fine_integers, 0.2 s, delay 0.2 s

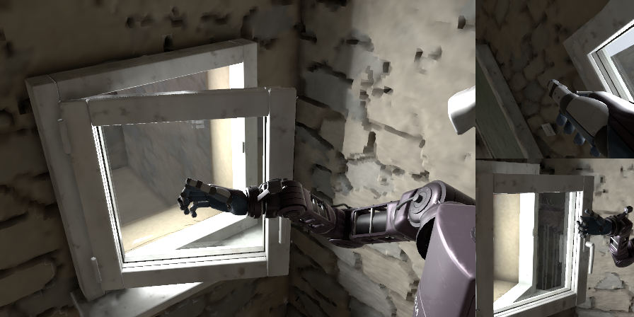R 530 -123 1413, 59 79 -20, 80 -52 30, 0, tips 54 80 67, 20 68 88, 4 71 93, -11 66 89, -26 57 77. Camera 318 524 1898, 16 -87 -47, -99 -17 -2
52979,-12263,141269,-17704,-12625,-16885,0,5389,8026,6701,1976,6779,8783,376,7097,9303,-1123,6558,8878,-2626,5740,7678

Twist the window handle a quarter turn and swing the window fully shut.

52657,-14954,136008,-20295,-15066,-16759,0,5382,8037,6715,1986,6844,8832,376,7102,9297,-1131,6613,8938,-2628,5728,7673
